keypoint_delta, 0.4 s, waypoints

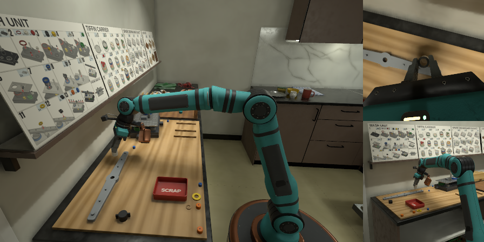R -315 495 755, -37 91 -17, -41 0 91, 27. Camera 579, 1 42 91, 100 -2 0

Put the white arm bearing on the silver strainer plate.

R558452632491498505499498489
